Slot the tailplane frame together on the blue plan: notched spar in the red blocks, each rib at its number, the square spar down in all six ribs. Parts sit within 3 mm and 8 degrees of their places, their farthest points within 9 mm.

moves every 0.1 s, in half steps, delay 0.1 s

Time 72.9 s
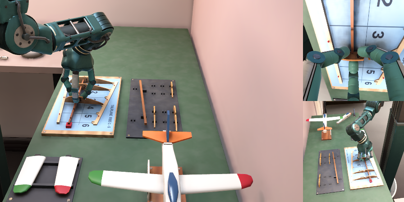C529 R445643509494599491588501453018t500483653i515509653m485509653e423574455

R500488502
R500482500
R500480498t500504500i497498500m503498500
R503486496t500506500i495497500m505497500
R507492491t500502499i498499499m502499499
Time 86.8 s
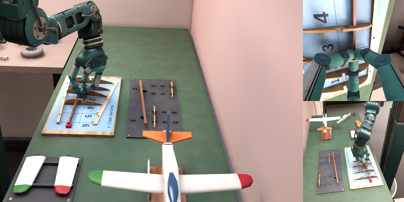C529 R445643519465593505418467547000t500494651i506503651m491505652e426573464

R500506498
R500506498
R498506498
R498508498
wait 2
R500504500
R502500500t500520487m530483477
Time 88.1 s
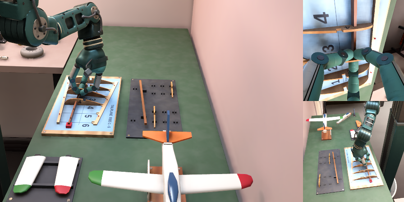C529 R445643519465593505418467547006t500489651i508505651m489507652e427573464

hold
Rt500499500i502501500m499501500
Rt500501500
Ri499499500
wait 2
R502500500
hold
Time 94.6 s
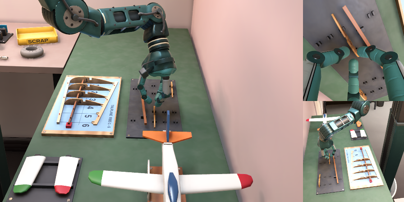C529 R505638499494600500448497585016t500483653i514508653m486508653e448567475

R500508500
hold
R500502500
hold
hold
R500506500
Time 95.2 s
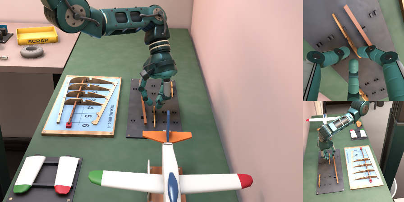C529 R506640499493600500448497586016t500483653i514508653m486508653e449567475

R500514500
R500516502
R500518502
R500518500
R500516500
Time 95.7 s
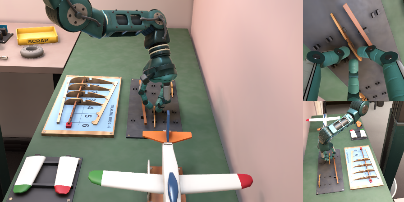C529 R506643500493600500448497585016t500483653i514508653m486508653e450566476

R500512500
R500508500
hold
hold
Rt500503500i497498500m503498500
Rt500505500i495497500m505497500
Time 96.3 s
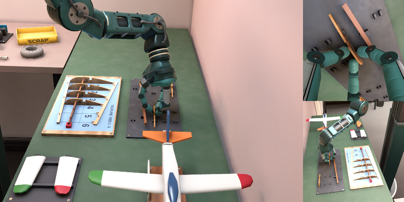C529 R506646500493600500448497585016t500483653i514508653m486508653e451566476

Rt500505500i495497500
Rt500505500i494497500m505497500
Rt500506500i498499499m505497500
Rt500506500m501500500
Rt500505499i496498498m502499499
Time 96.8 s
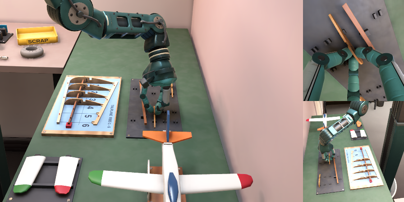C529 R506646500494600500448497586006t500489653i510506654m491505654e451566476

Rt500509494i484491491m513492491
Rt500515489i476486484m522487484
Rt500516489i475485483m522487484
Ri474485482m521488484
Rt500516491m521488484
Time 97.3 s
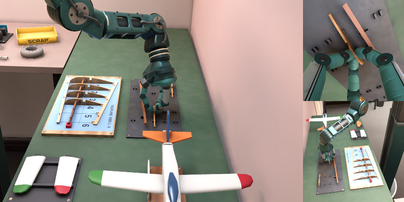C529 R506646500494600500448497586000t500494651i510506653m494503652e451566476

Rt500516490i474485481m522487483
Ri473485481
Rt500517489i473484480m523487482
Rt500518489i472484479m524486482
R500494500m524486481
R500486500t500518488i471483478m525486480
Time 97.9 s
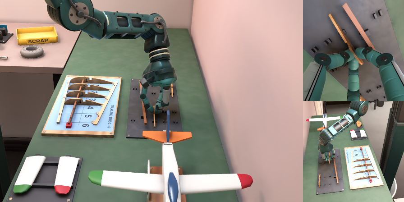C529 R506646500494600500448497586000t500494651i509505653m494503652e451566476

R498478500t500519488
R498470500i470483476m526485479
R496466499500498500500t500520487
R494466499500494500500i469482476m526485478
R486472500500488500500t500520486i469482475m527484477
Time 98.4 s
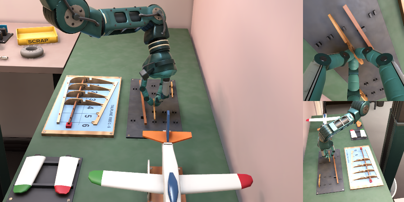C529 R505639499494600500447497585000t500494651i509505653m494503651e449567475

R476480499500482502500t500521486i468482474
R465490496500474502500
R457496495502468502500
R451498496502466502500
R449498498502464504500
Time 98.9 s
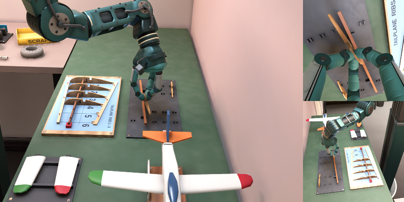C529 R497635499493600500430495571000t500494651i509505653m494503651e440570470

R449500498502462504500
R449500496502462504500
R449498496502462502500
R449498496502462502500
R449500496502462502500
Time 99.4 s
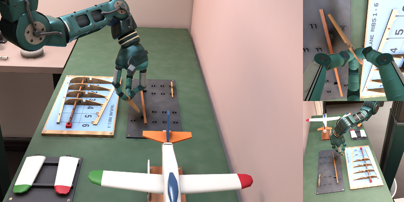C529 R483634498491600498410493543000t500494651i509505653m494503651e428573460

R449500498502462504500
R449498498502464504500
R449498496502464504500
R449500496500462504500
R449500496502462502500
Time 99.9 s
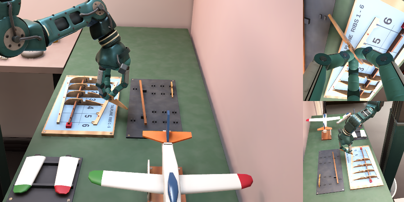C529 R470634497489599496401490510000t500494651i509505653m494503651e419573450

R449500496502464502500
R447498497502462504500
R449498498502462504500
R449500498502464504500
R451500498502464504500
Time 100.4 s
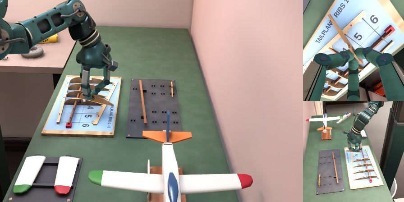C529 R456634497489599494404488475000t500494651i509505653m494503651e414572439

R453500498502466504500
R459502497502472502500
R468508498500478502500
R482514498500486502500
R490518499500492502500
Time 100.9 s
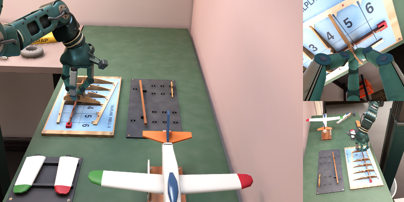C529 R445635496489599492414487451000t500494651i509505653m494503651e413570431

R496520500
R498520500
R500516500
R500510500
hold
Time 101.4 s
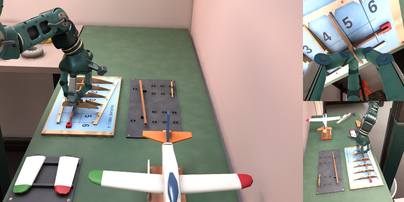C529 R445639496489599492415486449000t500494651i509505653m494503651e414570430

hold
hold
R502502500500500502500
R502504500500500504500
R502502500501500506500
R502502500501500506500
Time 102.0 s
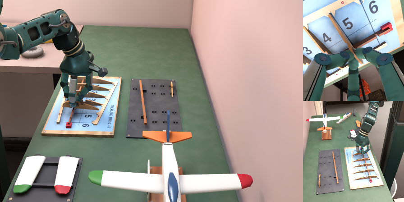C529 R445640496487599492415485449000t500494651i509505653m494503651e413570431

R500504500
R500506500
R500506500
R500506500
R500506502
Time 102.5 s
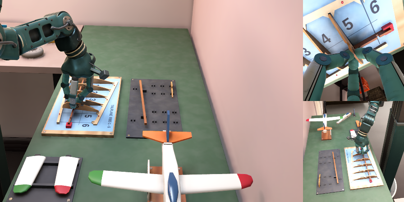C529 R445641496485599492416483449000t500494651i509505653m494503651e412570432

R500506502
R500506500
R500508498
R500508498
R500508498
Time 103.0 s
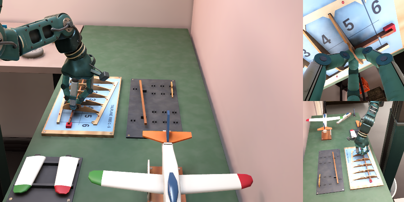C529 R445642496485599493416483449000t500494651i509505653m494503651e413570432

hold
R500506498
hold
hold
R502504500
R502502500i469482475
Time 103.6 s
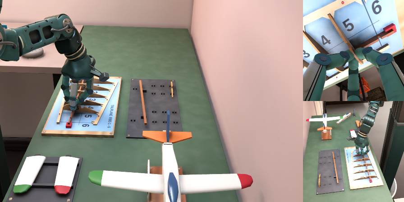C529 R445643496485599493416483449000t500494651i509505653m494503651e413570432

Rt500514491i476486482m520489484
R502500500t500500498i492495494m504498496
Rt500491501i504502499m493504500
Rt500490501i505503499m492505501
Rt500490502i505503500m491505502
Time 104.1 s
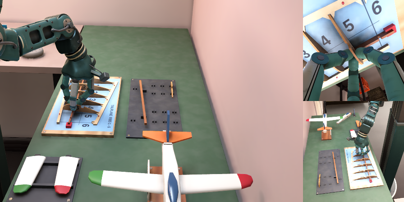C529 R445643496485599492416483449006t500489651i511507652m492505651e413570432

Rt500495501
Rt500499501i501501501m498501501
Rt500501500
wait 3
R502502500
hold
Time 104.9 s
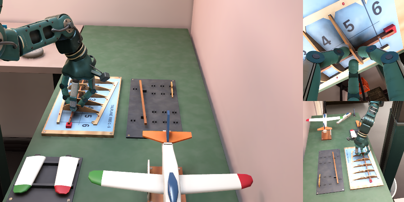C529 R445643496485599492416483449018t500483652i515509653m485508653e413570432

hold
hold
R500494502
R500488502i499500499
R500480500
R500478498t500503500i497498500m503498500
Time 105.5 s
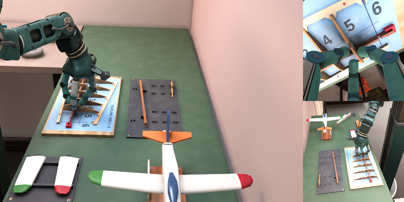C529 R445641496485599492416483449017t500483652i514508652m485508653e412570432

R502484498500500498500t500505500i496498500m505497500
R503494496501500494500t500505500
R505500493501500490500t500503499i496498498m505497498
R507500489500500488500t500509495i488493493m513493492
R505500491501500490500t500502499i498499499m504498498
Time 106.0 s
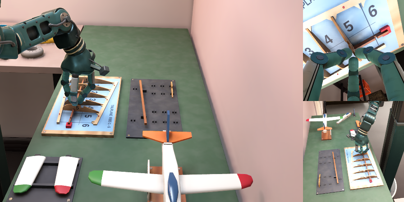C529 R446639495490599493415488449006t500489652i510506652m491505652e412570430

R503498494501500492500t500506498i493496497m508496496
Rt500500501i500500501m501499500
R502500500i499500500
Rt500498502i502501502m497502502
Rt500499501
